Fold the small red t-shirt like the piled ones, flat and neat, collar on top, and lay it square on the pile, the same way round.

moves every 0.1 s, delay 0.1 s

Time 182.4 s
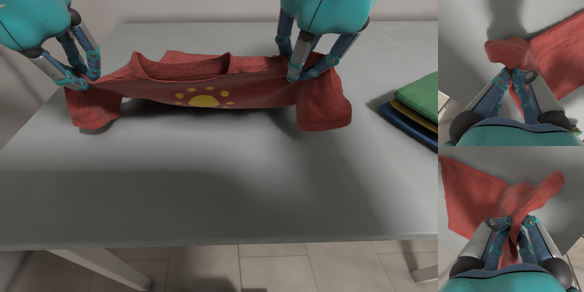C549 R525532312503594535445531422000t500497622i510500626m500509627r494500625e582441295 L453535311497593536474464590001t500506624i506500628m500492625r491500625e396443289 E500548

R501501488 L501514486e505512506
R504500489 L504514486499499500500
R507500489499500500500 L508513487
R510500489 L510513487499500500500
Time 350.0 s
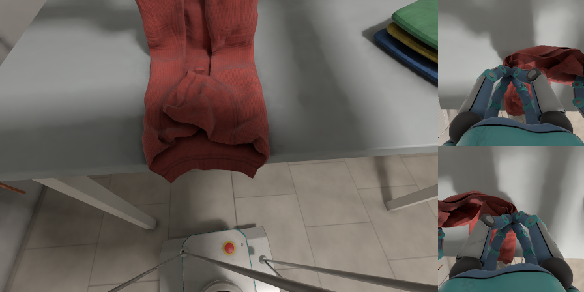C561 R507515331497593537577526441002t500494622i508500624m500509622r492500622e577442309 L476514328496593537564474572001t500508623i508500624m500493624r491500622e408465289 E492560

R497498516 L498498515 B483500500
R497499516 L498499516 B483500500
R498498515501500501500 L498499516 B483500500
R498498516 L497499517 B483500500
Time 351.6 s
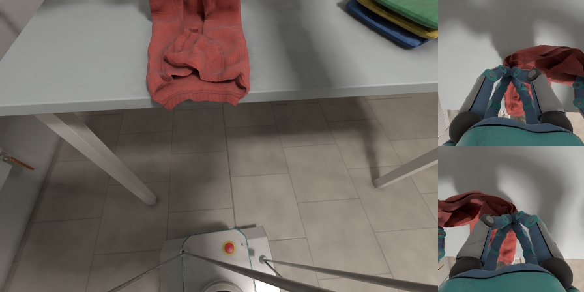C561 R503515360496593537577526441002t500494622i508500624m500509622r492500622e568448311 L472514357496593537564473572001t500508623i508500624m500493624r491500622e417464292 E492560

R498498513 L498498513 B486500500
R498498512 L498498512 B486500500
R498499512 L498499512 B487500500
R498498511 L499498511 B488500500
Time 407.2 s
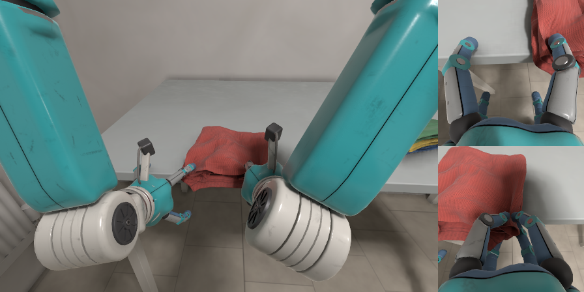C533 R520567325508548587567562460006t500489624i509500625m500509625r489500624e552480295 L472575327508555583574440532125t500572623i567500624m500434623r435500623e450477295 E500532

L503497500i496500500m500504500r504500500
L502497500501500500500i496500500m500504500r504500500
L502497500i496500500m500504500r504500500
L502497500i497500500m500505500r504500500
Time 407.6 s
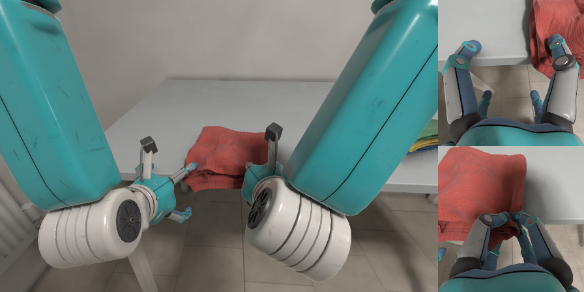C533 R520567325508548587567562460006t500489624i509500625m500509625r489500624e552480295 L473574327508554584574440532119t500572623i561500624m500440623r440500623e450477295 E500532

L502497500i496500500m500505500r504500500
L502497500i493500500m500505500r505500500
L502497500501500500500i496500500m500505500r505500500
L503497500i496500500m500505500r505500500
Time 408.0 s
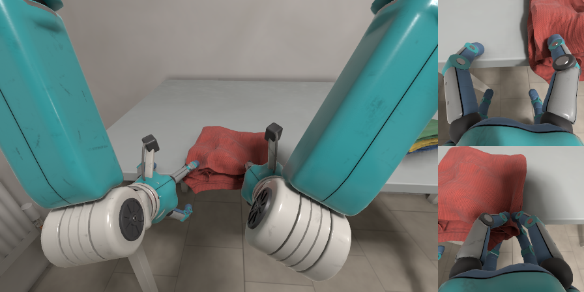C533 R520567325508548587567562460006t500489624i509500625m500509625r489500624e552480295 L474574327508554584574440531113t500572623i557500624m500445623r444500623e451476295 E500532

L503497499i496500500m500505500r505500500
L502496499i492500500m500505500r505500500
L502497500501500500500i496500500m500505500r505500500
L502497500i496500500m500505500r505500500
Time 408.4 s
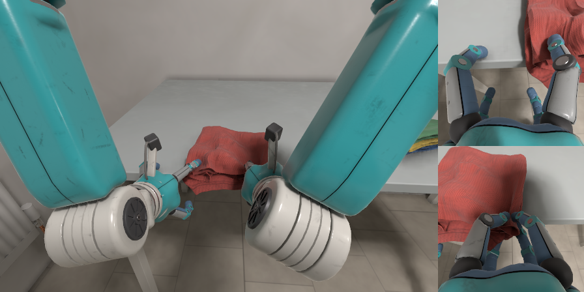C533 R520567325508548587567562460006t500489624i509500625m500509625r489500624e552480295 L475573327508553584574440531107t500572623i551500624m500451623r450500623e451476294 E500532

L502497499i496500500m500505500r505500500
L502496500m500505500r505500500e504498499
L503497500i496500500m500505500r505500500e507498498
L503497500501500500500i495500500m500505500r505500500e504498499
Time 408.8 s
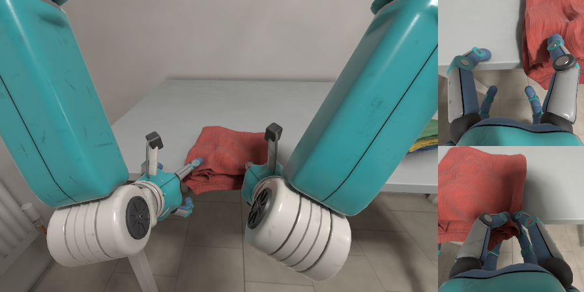C533 R520567325508548587567562460006t500489624i509500625m500509625r489500624e552480295 L476572328508552585574440530102t500572623i546500624m500457623r456500623e452475294 E500532

L502497500i495500500m500505500r505500500
L502497500i495500500m500505500r505500500
L502496500i495500500m500505500r505500500
L502497499501500500500i495500500m500505500r505500500
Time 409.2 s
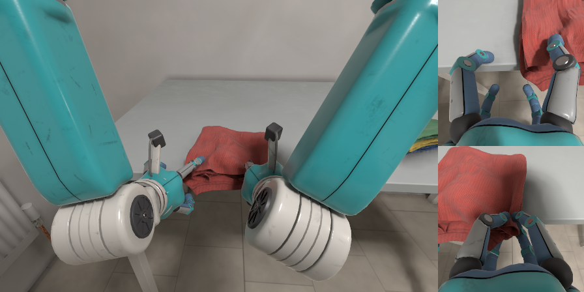C533 R520567325508548587567562460006t500489624i509500625m500509625r489500624e552480295 L477571328508552585574439530096t500572623i541500624m500462623r461500623e453475294 E500532

L502497499i495500500m500505500r505500500
L502497500i494500500m500505500r505500500
L502497500i494500500m500505500r505500500
L502497500501500500500i494500500m500505500r505500500
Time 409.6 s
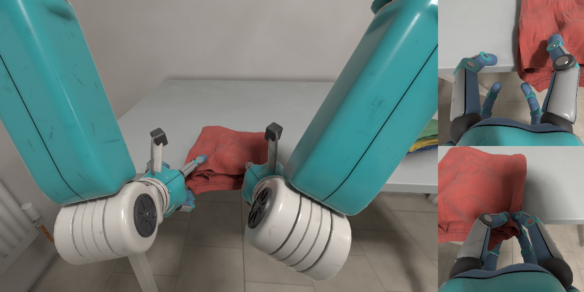C533 R520567325508548587567562460006t500489624i509500625m500509625r489500624e552480295 L478570328508551586574439529091t500572623i535500624m500468623r467500623e454474294 E500532

L503497500i494500500m500505500r505500500
L503497500i494500500m500505500r505500500
L502496500i494500500m500505500r505500500
L502496500t500484502i490500497m500510497r510500497
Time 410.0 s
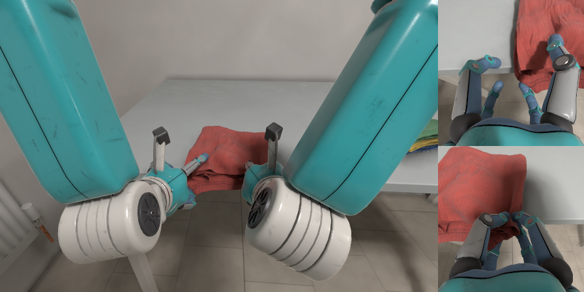C533 R520567325508548587567562460006t500489624i509500625m500509625r489500624e552480295 L479569328508550586574439529085t500572623i528500624m500473623r473500623e454474294 E500532

L502497499501500500500t500470501i478500490m500521490r522500490
L503497499t500486499i495500500m500504500r504500500
L503497500t500490498i501500503m500498503r499500503
L502497500i503500504m500496505r496500505
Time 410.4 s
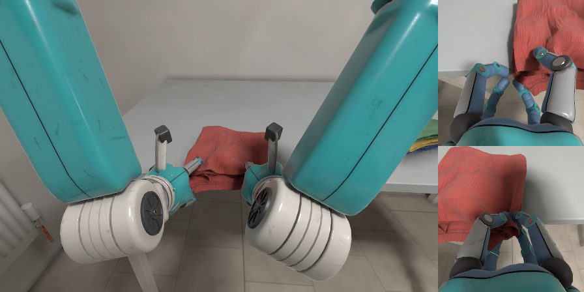C533 R520567325508548587567562460006t500489624i509500625m500509625r489500624e552480295 L480569328508550586574439528048t500549624i513500619m500488618r488500618e455474293 E500532

L502497500501500500500t500495500i498500502m500501502r501500502
L502497500t500495500i496500500m500504500r504500500
L503497500t500495500i495500500m500505500r505500500
L503496500t500495500i495500500m500505500r505500500
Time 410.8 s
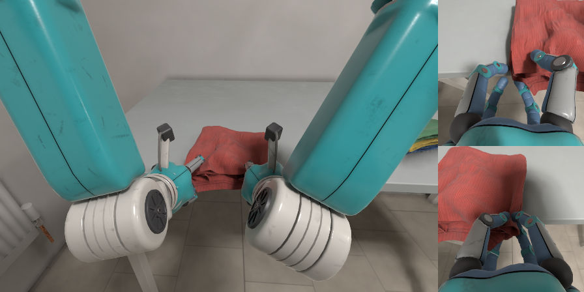C533 R520567325508548587567562460006t500489624i509500625m500509625r489500624e552480295 L481568328508549587574438528047t500545623i515500623m500485623r485500623e455473293 E500532

L502496499501500500500t500495500i495500500m500505500r505500500
L502497499t500495500i495500500m500505500r505500500
Lt500495500i494500500m500505500r506500500
Lt500495500i494500500m500506500r506500500
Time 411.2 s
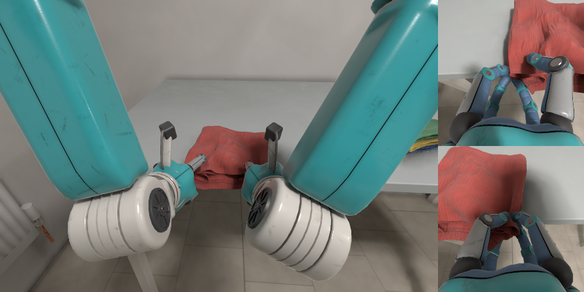C533 R520567325508548587567562460006t500489624i509500625m500509625r489500624e552480295 L482567328508548587574438528035t500539623i510500623m500490623r490500623e456473293 E500532

Lt500495500i493500500m500506499r507500500
Lt500495500i492500501m500509501r509500501
Lt500495500i491500500m500510500r510500499
Lt500495500
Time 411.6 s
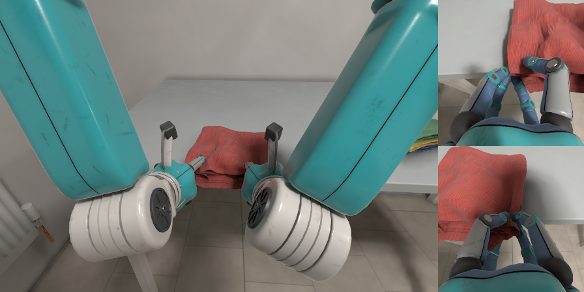C533 R520567325508548587567562460006t500489624i509500625m500509625r489500624e552480295 L482567328508548587574438527027t500533623i507500627m500492626r492500627e456473293 E500532

Lt500495500r508500497
Lt500495500i493500497m500507497
Lt500495500
Lt500495500
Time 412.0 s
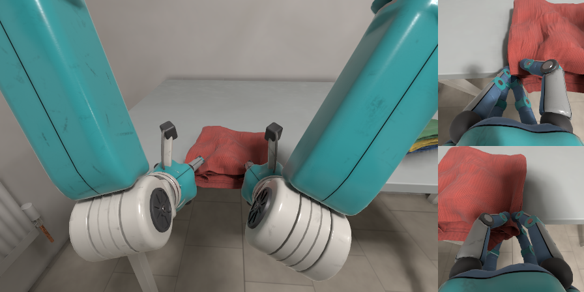C533 R520567325508548587567562460006t500489624i509500625m500509625r489500624e552480295 L482567328508548587574438527021t500527623i507500628m500493628r493500628e456473293 E500532

Lt500495500
Lt500494500
Lt500494500
Lt500494499
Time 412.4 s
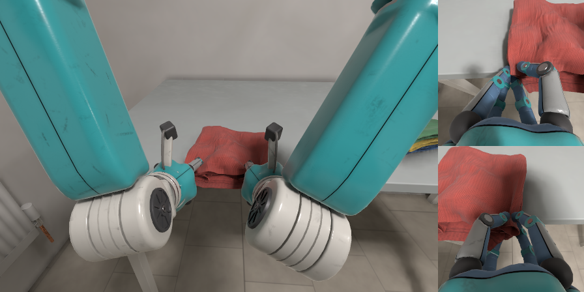C533 R520567325508548587567562460006t500489624i509500625m500509625r489500624e552480295 L482567328508548587574438527015t500521623i507500628m500493628r493500628e456473293 E500532

Lt500494499
Lt500494499
hold
Lt500494498i486500494m500515494r515500494
Lt500483491i468500481m500533481r533500480
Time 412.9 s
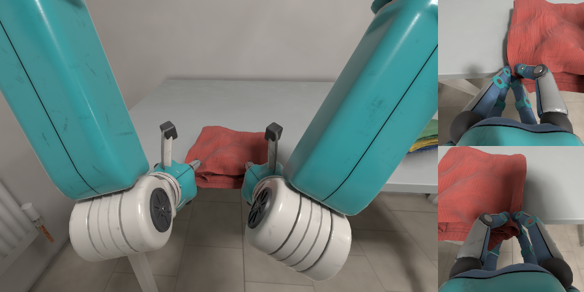C533 R520567325508548587567562460006t500489624i509500625m500509625r489500624e552480295 L482567328508548587574438527010t500516624i507500628m500493628r493500628e456473293 E500532

Lt500474482i454500463m500546463r546500462
Lt500472479i450500455m500549455r550500454
Lm500545457r549500455
Lt500473480
Lm500544458r549500455
hold
R500496500 L500496500
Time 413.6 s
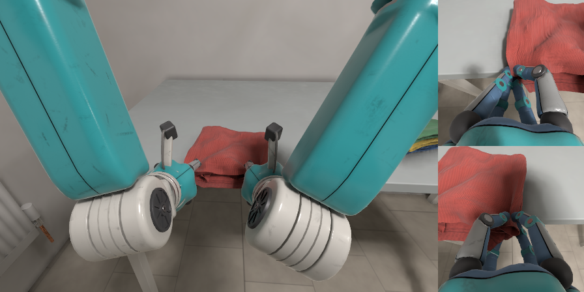C533 R520567325508548587567562460006t500489624i509500625m500509625r489500624e552480295 L482567328508548587574438527002t500514623i506500628m500498626r494500628e456473293 E500532

R501492501499500500500 L500492502499500500500
R501489503498500500500 L501489503498500500500
R501489504 L501488503
R501488504499501500500 L501487504499500500500
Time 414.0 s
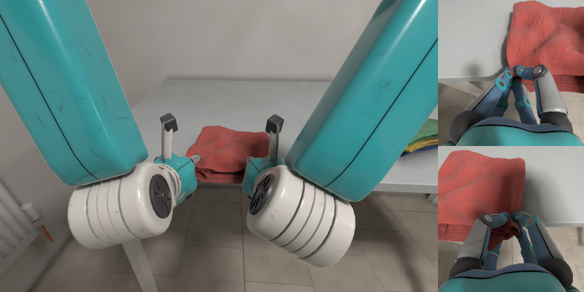C533 R520564326508550586567561459006t500490624i509500625m500509625r489500624e553478295 L482564329508550586574439529002t500514623i506500628m500498626r494500628e455470293 E500532

R501487505498501500500 L501488505498500500500e500486500
R501487506497500500500 L501487506497500501500
R501486506495500501500e505482501 L500487506495500501500
R502486506494501501500 L501486507494500501500e490482501
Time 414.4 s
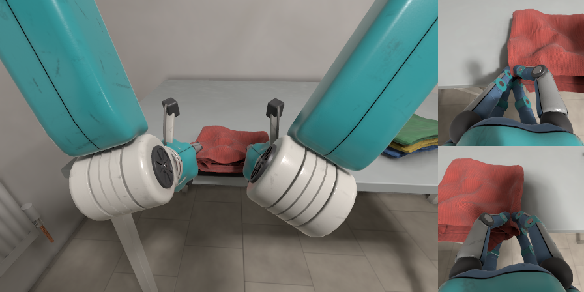C533 R521559328508553584567560456006t500490624i508500625m500509625r489500624e555472296 L483559332508553584574440531002t500514623i506500628m500498626r494500628e455464293 E500532

R501485508493501501500 L502485508494501500500e482484503
R502485509493501501500 L502485509493501500500e477488504
R502484510494501501500 L501484510493501501500e477488503
R502484510494500501500 L501484511494501501500e479489502
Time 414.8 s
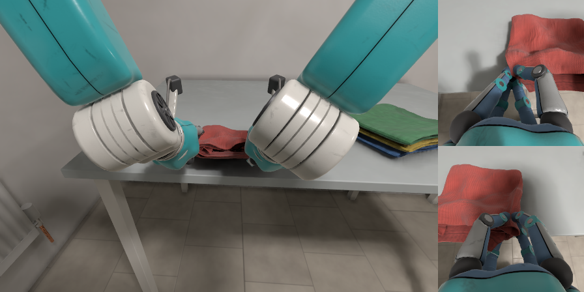C533 R522553332508561579566556450006t500490624i508500625m500509625r489500624e559463296 L483554335508562578575444536002t500514623i506500628m500498626r494500628e448457294 E500532

R502484511493500501500 L502484512494501501500e481490501
R502483513493501500500 L502484513494500501500e481492501
R502484513493501500500 L502484513494500501500e484492500
R502483514494501501500 L502483514494501500500e490488498
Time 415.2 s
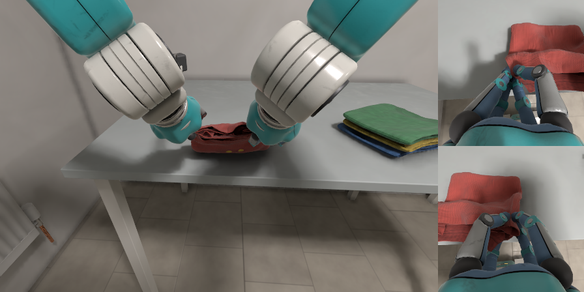C533 R522547337508569572565551444006t500490624i508500625m500509625r489500624e563455296 L484547341508569572576449541002t500514623i506500628m500498626r494500628e439452295 E500532

R503482515494501501500 L503482515493501500500e497487497
R503481516493501501500 L503481516493500501500e498488497
R503481517493501501500 L502482517494500501500e496492498
R503481517494501501500 L502481518494501501500e498493498
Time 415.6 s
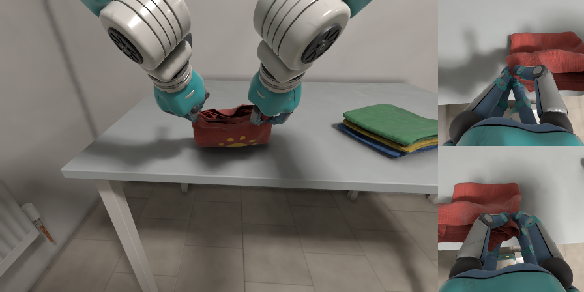C533 R524540344508576564564546438005t500490624i508500625m500509625r489500624e567449294 L485541347507576564577454545002t500514623i506500628m500498626r494500628e436447294 E500532

R503481518494500501500 L502481518494501501500
R502486512496500500500 L503485512496501501500
R501492505498500500500 L501493505498500500500
L500498500
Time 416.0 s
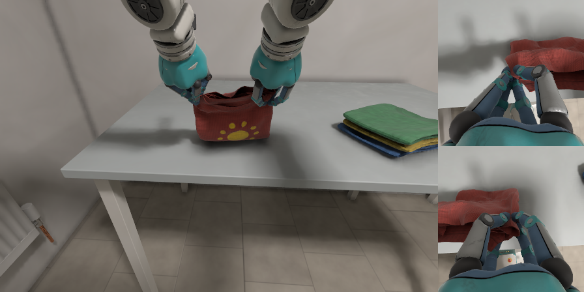C533 R525534350507580559563542435005t500490624i508500625m500509625r489500624e569445293 L486535354507581559578458547002t500514623i506500628m500498626r494500628e436444293 E500532

hold
hold
hold
R500499498
hold
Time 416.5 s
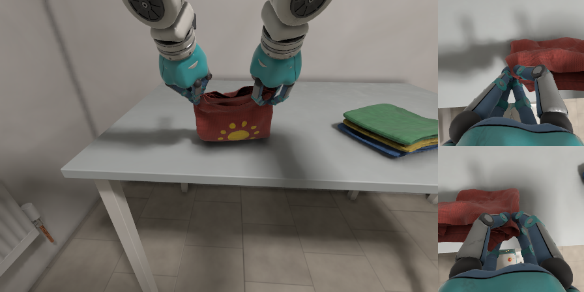C533 R525534350507581558563542434005t500490624i508500625m500509625r489500624e569444293 L486534354508581558577458548002t500514623i506500628m500498626r494500628e436444293 E500532

R500499498
hold
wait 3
R500492503497501500500 L500492503497500501500
R500486507494501501500 L500486507494500501500
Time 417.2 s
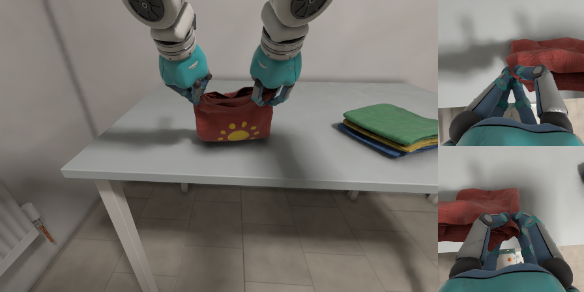C533 R525534350507581558563542434005t500490624i508500625m500509625r489500624e569444293 L486535354508581558577458548002t500514623i506500628m500498626r494500628e436444293 E500532

R500483507492501502500 L500483508492501501500
R500483504491501501500 L499483506491501502500
R499482502491501501500 L499482505491501502500
R498481501491501502500 L499481504491501501500t500474481
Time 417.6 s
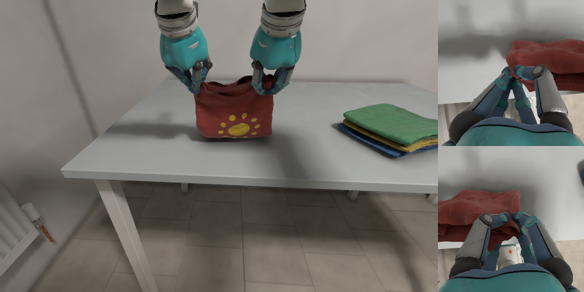C533 R525529353507587549562535429005t500490623i508500624m500509625r489500624e571443292 L486529357506587549578466552002t500513623i506500628m500498626r494500628e435443293 E500532

R498481500490502502500 L498481502491501501500
R498481499490502501500 L497481501490502502500
R496480496490503501500 L496480500490503502500
R493479493489504502500 L494479499489503502500
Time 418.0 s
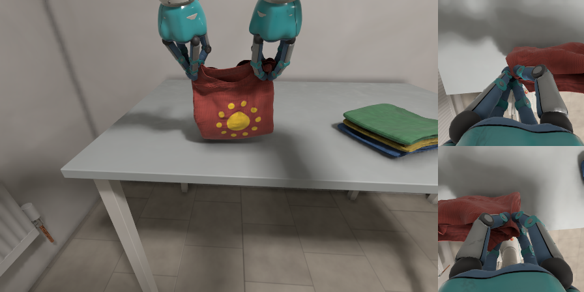C533 R524522353506593537559527424005t500490623i508500624m500509625r489500624e572442292 L486522358506593537580473554002t500513622i506500628m500498626r494500628e433445293 E500532

R490478489489504503500 L491479496489504502500
R489479488489505503500 L490480494489505502500
R492486491493503501500 L493486496493503502500
L498494498498501501500
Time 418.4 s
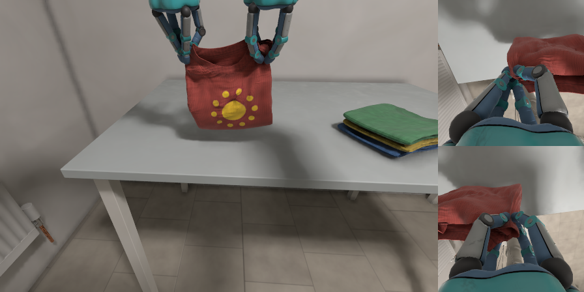C533 R520513349504598519554514417005t500490623i508500624m500509625r489500624e570442292 L482513356505598519584486552002t500513622i506500628m500498626r494500628e432446294 E500532

hold
hold
hold
hold
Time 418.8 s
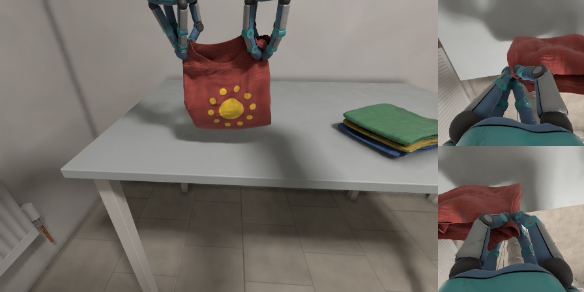C533 R520512348504598517553512416005t500490623i508500624m500509625r489500624e569442292 L482512356504598517585488552002t500513622i506500628m500498626r494500628e432446294 E500532

hold
hold
hold
hold
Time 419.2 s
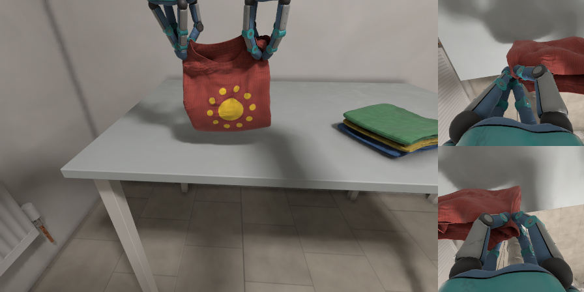C533 R520512348504598517553513416005t500490623i508500624m500509625r489500624e569442292 L482512356504598517585488552002t500513622i506500628m500498626r494500628e432446294 E500532

hold
hold
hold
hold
